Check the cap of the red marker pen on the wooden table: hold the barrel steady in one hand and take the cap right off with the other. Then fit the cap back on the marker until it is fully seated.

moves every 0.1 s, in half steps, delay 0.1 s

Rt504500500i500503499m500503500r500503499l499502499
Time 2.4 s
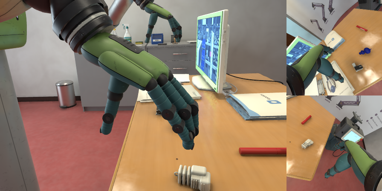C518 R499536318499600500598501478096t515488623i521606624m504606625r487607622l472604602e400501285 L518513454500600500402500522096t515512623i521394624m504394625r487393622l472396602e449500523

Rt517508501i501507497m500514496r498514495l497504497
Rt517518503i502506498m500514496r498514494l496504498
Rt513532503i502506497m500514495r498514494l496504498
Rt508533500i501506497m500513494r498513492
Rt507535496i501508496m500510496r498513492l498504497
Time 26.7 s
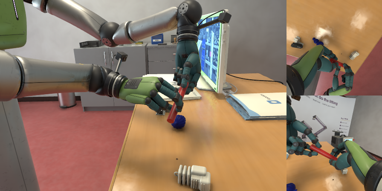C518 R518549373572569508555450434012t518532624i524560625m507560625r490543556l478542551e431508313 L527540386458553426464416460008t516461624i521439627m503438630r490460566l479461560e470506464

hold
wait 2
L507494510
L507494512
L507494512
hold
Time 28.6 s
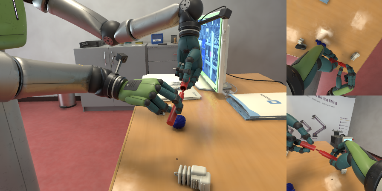C518 R517550372572569507555450433012t516532624i524559625m507560625r490543556l478542551e430508313 L531535394459553426464416460007t515459623i521439627m503436631r490460566l479461560e471504467

L516478533
L512484525
L507492514
Rt500522492i499490497
hold
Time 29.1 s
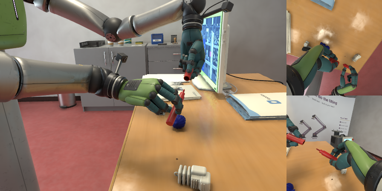C518 R517550372572569507555450433012t516532624i524560625m505560625r490543556l478542551e430508313 L533532398459553426464416460007t515459623i521439627m503436631r490460566l479461560e472502470

hold
L497506488504504500500
L494510474508508499500
L491516462512510499500e512478471
Rt499521492i498491497 L489520459514512499500e514470469
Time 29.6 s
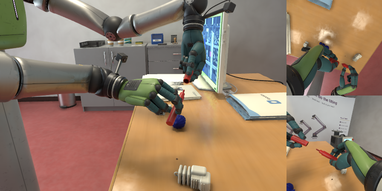C518 R517550372572569507555450433012t516532624i524559626m505560625r490543556l478542551e430508313 L531535394455557431461418458007t515459623i521439627m503436631r490460566l479461560e474499465

L487518463510508499500e508482471
L488514475
L491512483
L493510488
L495506492
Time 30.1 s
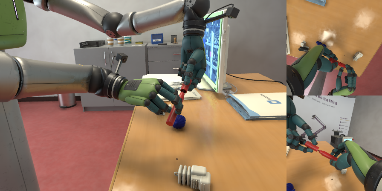C518 R517550372572569507555450433012t515532624i524559626m505560625r490543556l478542551e430508313 L529539387453560435460420455007t515459623i521439627m503436631r490460566l479461560e474498461

hold
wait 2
L500500500
L498502500
hold
hold
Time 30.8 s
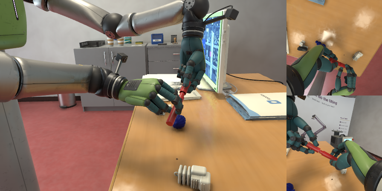C518 R517550372572569507555450433012t515532624i524559626m505560625r490543556l478542551e430508313 L528539387453560435460420455007t515459623i521439627m503436631r490460566l479461560e474498461

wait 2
L500502500
L500502498
L498502496
L498502496
L496504494
L496504494
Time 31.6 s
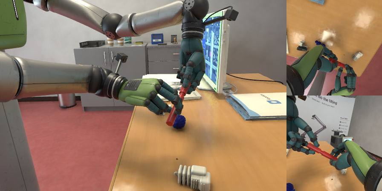C518 R517550372572569507555450433012t515532624i524559626m505560625r490543556l478542551e430508313 L528540386453560435460420455007t515459623i521439627m503436631r490460566l479461560e474499460

L498504494
hold
hold
hold
L496504494
L491506489
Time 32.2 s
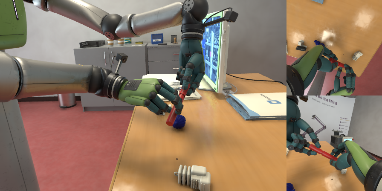C518 R517550372572569507555450433012t515532624i524559626m505560625r490543556l478542551e430508313 L527541385453560435460420455007t515459623i521439627m503436631r490460566l479461560e473499459

L493506488
L495506490
L495506490
L493506490
hold
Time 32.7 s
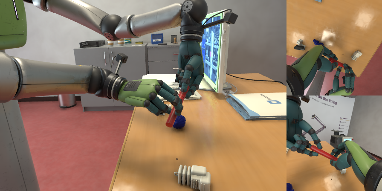C518 R517551371572569507555450433012t513532624i524559626m505560625r490543556l478542551e430508312 L526542383453560435460420455007t515458623i521439627m503435631r490460566l479461560e473500458

L493504492
L493506490
L493506488
L493506490
Rt507520493 L493506490
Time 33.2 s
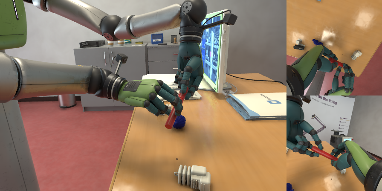C518 R517551371572569507555450433012t509533623i524559626m505560625r490543556l478542551e430508312 L526542382453560435460420455007t514458623i521439627m503435631r490460566l479461560e473500458

hold
L493504490
Rt509520493 L493504490
hold
hold
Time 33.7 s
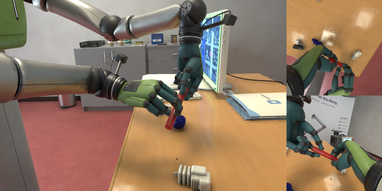C518 R517551371572569507555450433012t510533623i524559625m505560625r490543556l478542551e430508312 L525543381453560435460420455006t514458623i521439627m503434631r490460566l479461560e473500457

L493506492
Rt507521493i498490496 L495506492
L495504492
hold
hold
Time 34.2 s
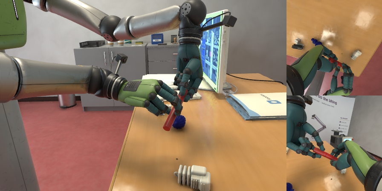C518 R517551371572569507555450433012t513532624i523558625m505559625r490543556l478542551e430508312 L525543381453560435460420455004t514457622i521442627m503434631r490460566l479461560e472500457

L500498500t500491497i500504499m501508498
Rt506523492i499491497 L502496504t499501500i500498501m500501500
L502498504t499502500i500497500m500499499
L500500502t499502500i499497500m500499499
Lt500502500i499496500m500498499
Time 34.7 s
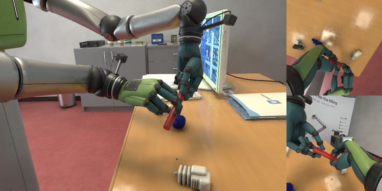C518 R517550372572569507555450433012t514531624i524558625m505559625r490543556l478542551e430508313 L525542381453560435460420455009t514459623i521440627m503432631r490460566l479461560e473500457

Lt500503500i499496500m499498500
Rt505522492m500489494 Lt500511500i501491499m501495497
Lt501520501i502486499m502494496
Lt501520501i503489498m503496496
Lt501510501i502496499
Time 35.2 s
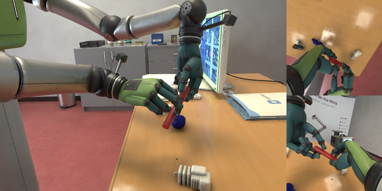C518 R517550372572569507555450433012t517531624i524559626m505558624r490543556l478542551e430508313 L525543381453560435460420455032t514473624i521427626m504427627r490460566l479461560e472500458

Rt502523492i498489496m500490496 Li502502500m502501499
Lt500498500i501503500
hold
Lt500499500
Rt500522492m500491495
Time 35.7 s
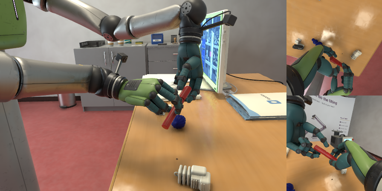C518 R517550372572569507555450433012t517531624i523559626m505558625r490543556l478542551e430508313 L525543381453560435460420455037t515479624i524428625m506427626r490460566l479461560e472500458

R500502500502498500500 L498502500502500500500
R496508502510496499500t500521493i498490496 L494506502506498500500
R492516507518494497500 L490510505512498499500
R489524509524492496500t502522492 L486514507518496497500
R487530511528492496500 L482516505524494496500
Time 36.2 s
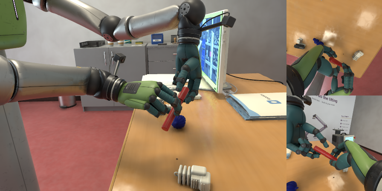C518 R516554374572567518557457430012t515531624i523559625m506558624r490543556l478542551e427510311 L523545383455566440460425448036t515479624i524428625m506427626r490460566l479461560e472501457

R487532513532490494500t502524491i499489496e477514489 L480520507526492496500
R487532511532490494500t502525490m500489495e475516490 L482518505524492496500
R487532511532490494500e463528492 L482520507526492496500
R487532513532490494500e456536499 L482520505526492496500e505488490
R487532513532490494500e452540501 L482522505526492496500e507482489
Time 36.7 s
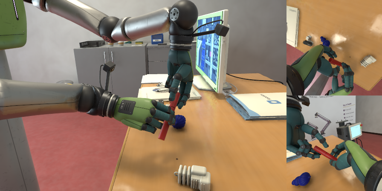C518 R513561378573555541561474425009t515534623i524559625m506558624r490543556l478542551e418517309 L519550385461579453462439430036t515479624i524428625m506427626r490460566l479461560e472500455

R489532509528490496500t502521493i497489496e454538505 L484522505522494497500
R490534507522492497500e457536511 L488526503516496497500
R494532504514496497500e467532516 L492526503510498499500
R496524504t502519493i499490496m499490495e477524516 L496522502
R500512500t501518493m499491496e487514509 L500514500
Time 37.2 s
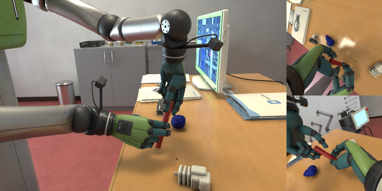C518 R510570381571543556566487426009t515534624i523559625m506558624r490543556l478542551e408525312 L516557386465586464464452420036t515479624i524428625m506427626r490460566l479461560e472500452

Rt501517494i499491497m499492496
R500502500502500500500 L500502500
hold
R500500500500500500500
L500500500500498498500
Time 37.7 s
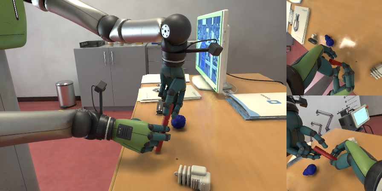C518 R510571381571542556566488426010t515533624i523559625m506558624r490543556l478542551e407526313 L516558386465586464463452420036t515479624i524428625m506427626r490460566l479461560e471500452

L498498500499496492500
L496498498497494490500
hold
hold
L500498500t500499500i498502500m498501499
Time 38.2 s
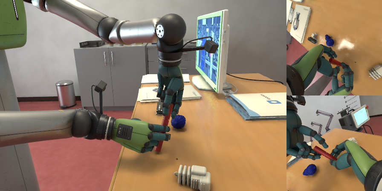C518 R510571381571542556566488426010t515533624i523559625m506558624r490543556l478542551e408526313 L515558386470588462464453420036t515479624i524428625m506427626r490460566l479461560e471502454

Lt501488501i498506501m497508501
hold
Lt501490500i499506501m499508501
Li499508499m500508498
hold
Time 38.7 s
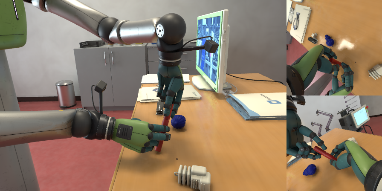C518 R510571381571542556566488426010t515533624i523559625m506558624r490543556l478542551e408526313 L515558386470588462464453420018t516467625i521434626m503435627r490460566l479461560e471502454

Lm500504499
Lt500499500i500503500
Lt500498499i500504499m501502500
Lt500496499i500505499m501503500
Lt500495499i500506499
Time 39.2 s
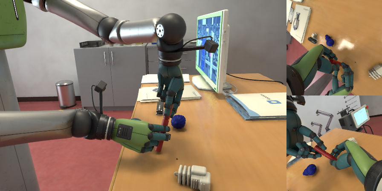C518 R510571381571542556566488426011t515533624i523559625m506558624r490543556l478542551e408526313 L515558386470588462464453420013t516467625i521440626m504440626r490460566l479461560e471502454

Lt499494499m501503499
Lt500490499i500506500m500508499
Lt500485498i500506499
Lt500484497
Lt499481496i499509498
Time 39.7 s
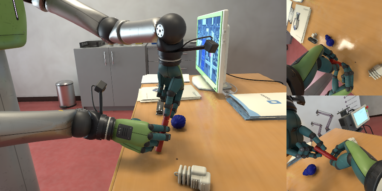C518 R510571381571542556566488426011t515532624i523559625m506559624r490543556l478542551e407526313 L515558386470588462464453420010t516466626i522442627m504441628r490460566l479461560e471502454

Lt500476492
Rt502520493m500492497 Lt499476491
Lt498480493
hold
hold
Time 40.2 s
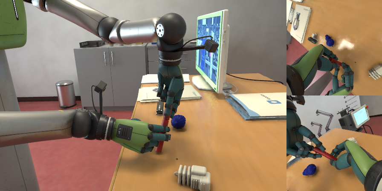C518 R510571381571542556566488426011t514533624i523559625m506559625r490543556l478542551e407526313 L515558386470588462464453420008t514462625i522440628m503438629r490460566l479461560e471502454

hold
Lt502479490
Lt502478490
Rt503519493i499491497
Lt501480491
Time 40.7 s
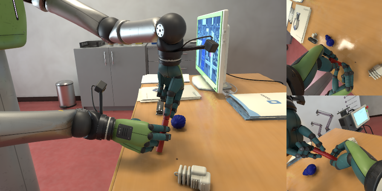C518 R510571381571542556566488426012t514532624i523559625m506560625r490543556l478542551e408526313 L515558386470588462464453420007t514461624i522440628m503437629r490460566l479461560e471502454

hold
Lm501512495
hold
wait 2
Rt504520493m500490496 L498504498
L498506496
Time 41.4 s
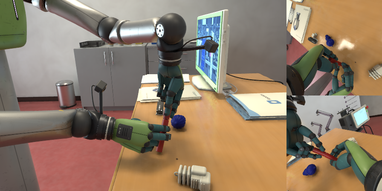C518 R510571380571542556566488426012t514532624i524559625m506560625r490543556l478542551e408526313 L515558386470588462464453420007t514461624i522440628m503437629r490460566l479461560e471502454

L498508496
R500498502 L498508496
L496508494
L496510494
L496510494
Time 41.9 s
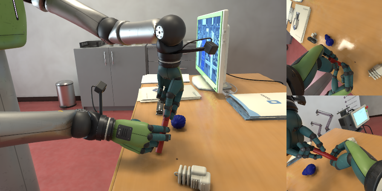C518 R510571380571542556566488426012t514532624i524559626m507560625r490543556l478542551e407526313 L515559385471588462464453420007t514460624i522441628m503437629r490460566l479461560e471502453

L496512494
hold
hold
Rt506520493
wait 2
L498500500
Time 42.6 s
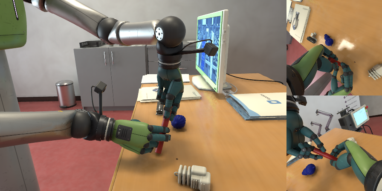C518 R510571380571543556566488426012t514532624i524559626m507560625r490543556l478542551e407526313 L515560385471588462463453419007t513460623i522441628m503436629r490460566l479461560e471502453

L500494504
L503490508
L505488508
L504490506
hold
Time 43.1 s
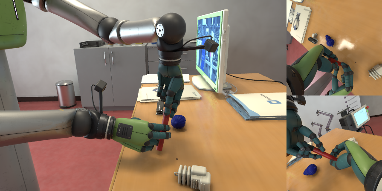C518 R510570381571542556566487426013t515532624i524559626m507560625r490543556l478542551e408526313 L516557386470588462464453420007t514460623i522441628m503436629r490460566l479461560e471502454

hold
L498504498t501486495i499508498m501510497
L498508494t500495498i500503499m500503499
L498508496t500501500i500499500m500499500
L498504498t500501500m500499500
Lt500501500i499498500m500498500
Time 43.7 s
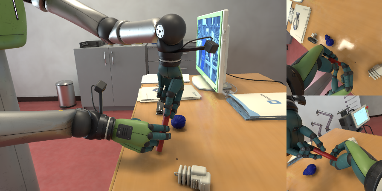C518 R510571381571542556566488426013t515532624i524559626m507560625r490543556l478542551e407526313 L515559386470588462464453420010t513462624i523440628m502435629r490460566l479461560e471502454

Lt500502500i499497500m500497500
Rt506520493 Lt500506500i499491500m500495499
Lt501513500i500488497m502494497
Lt502521499i501485498m503492496
Lt501514500i502493498m503495497
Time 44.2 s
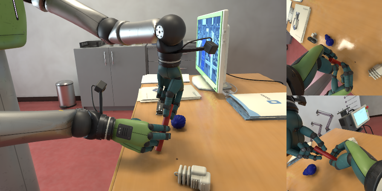C518 R510571381571542556566488426013t518532624i524560626m507558625r490543556l478542551e407526313 L515559386470588462464453420032t514474624i522428626m504428627r490460566l479461560e471502454

Rt502520493i498490496m499492496 Lt501506501i502498500m502498499
Lt500499501i501503500
hold
Lm500501500
hold
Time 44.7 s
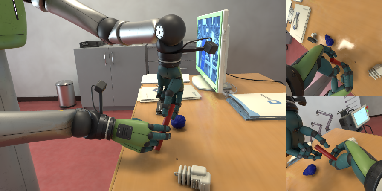C518 R510571381571542556566488426012t518532624i524560625m507558625r490543556l478542551e407526313 L515559386470588462464453420039t515480625i524427626m506426626r490460566l479461560e471502454

Rt501520493 L502492502t500504500i500496500m500496500
L509478507t500510500i500490500m500490500
L515460517500502498500t500510500i500490500m500490500e517474521
L520442529500506498500e531452538
R500500500498500502500 L521436545502512496500e532444554
R504498500497504508500e498504504 L514448557501520492500i500499500e521462569
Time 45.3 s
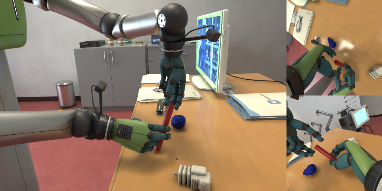C518 R510571381571542556566488426012t517532624i524560625m507558625r490543556l478542551e408526313 L519549391471588463460454421059t515490625i524417626m506416626r490460566l479461560e476493462

R506496500493508516500 L506462566503528490500e509480578
R508494501489512523500t500520493 L503470568503532488500e501486578
R510494501488512527500 L503472568503532488500e497484578
R510496501488512529500 L503474570503530488500
R510494501486514531500 L503472570503532488500
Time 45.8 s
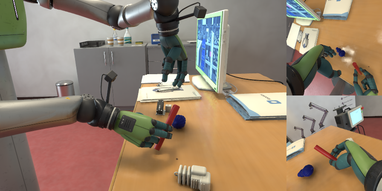C518 R512570380566560546561493421012t516532624i524560625m507559625r490543556l478542551e413525315 L520539409472592474435462434060t515491625i524416626m506416626r490460566l479461560e476489483

R510494501486514531500 L501472568503532488500
R512496503488514531500 L501472568503532488500
R512498501488514529500 L503472568503532488500
R512498501486512529500 L503472570503532488500
R512498499486512529500e545482537 L501472568503530488500
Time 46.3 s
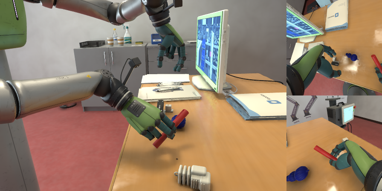C518 R514570380551581529551499414012t516532624i524560625m507559625r490543556l478542551e423522324 L521531429477596484414472456060t515491625i524416626m506416626r490460566l479461560e471484504

R512498501488514531500e547480541 L500474564503528488500
R510500503488514531500 L501480550501522492500
R512502501486514529500 L500486534502516494500
R514504501486514529500 L501494518
R512508501488512531500
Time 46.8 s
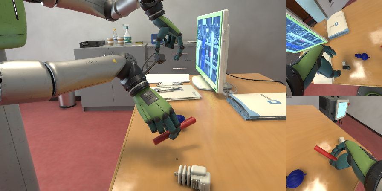C518 R517571379525596511538501407012t516532624i524560625m507559625r490543556l478542551e435517337 L521526443483598491405481476060t515491625i524416626m506416626r490460566l479461560e464480517

R510516501488512529500 L500500498500500500500
R508524501488512525500i499491497
R504538502491510521500e528476554 L500500500
R502542502495506512500e520478537
R502530500e511486521
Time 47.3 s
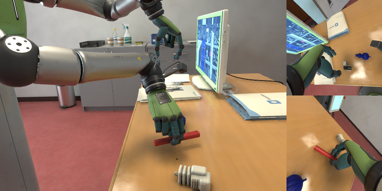C518 R518579379505600501529500404013t516532624i524560625m507559625r490543556l478542551e442511352 L521526443483598491405481476060t515491625i524416626m506416626r490460566l479461560e464480517

R502514500e505494508
R500506498500500500500
hold
hold
Rt501512497i499495499m499494498
Rt500502500i500499500m500499500
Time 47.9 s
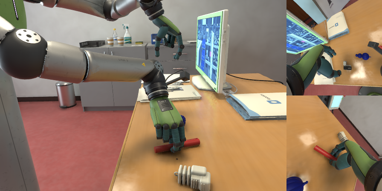C518 R518581379504600501529499404013t516531624i524560626m507559625r490543556l478542551e443510353 L521526443483598491405481476060t515491625i524416626m506416626r490460566l479461560e464480517

Rt500499500i500501500m500501500
Rt500499500i500502500m500502500
Rt500499500i500502500m500503500
Rt500498500i500503500m500503500
Rt500493500i500507500m500509500r500499502l500499502
Rt499489499i500509500m500513500r500499504
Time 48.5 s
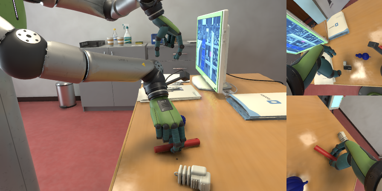C518 R518581379504600501528500404020t516529624i524564626m507563625r490542556l478542551e443510353 L521526443483598491405481476060t515491625i524416626m506416626r490460566l479461560e464480517

Rt499488499m499513500r500497505l501498505
Rt499491499i499504500m499509500r500499506l501499503
Rt500499500m499506500l501498504
Rt500503501m500503501r500500504l501498503
Rt500505501m500501501
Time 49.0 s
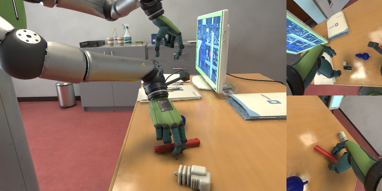C518 R518581379504600501529499404040t515519624i524571626m506576624r490540564l479539557e443510353 L521526443483598491405481476060t515491625i524416626m506416626r490460566l479461560e464480517

Rm500499501r500500502l500500502
Rt500505499i500498499m501500500
Rt501512498i500494499m500495499r500501499l500501499
Rt501516496i499492498m500492498r500500497l501500497
Rt501511497i500495499m500493499l501501497
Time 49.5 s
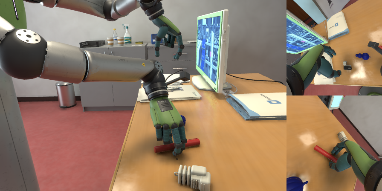C518 R518581379504600501528499404023t516531623i523566624m506572624r490541564l479539558e443510353 L521526443483598491405481476060t515491625i524416626m506416626r490460566l479461560e464480517

Rt499491502i500505501m500499501r500500502l500500502
Rt499486503i501507502r500500502
Rt500487503
Rt500494501m500502501r500500501
Rt500497500i500501500
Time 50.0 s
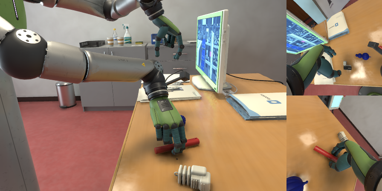C518 R518581379504600501529499404033t515522624i524571626m506570625r490540565l479539559e443510353 L521526443483598491405481476060t515491625i524416626m506416626r490460566l479461560e464480517

R500488500500498500500m501502501
R500468500500496500500e512482475
R498444496500492500500t500501500e515472457
R494424494500484502500i500499500m500499500e510474443
R483420485500476502500e501478428
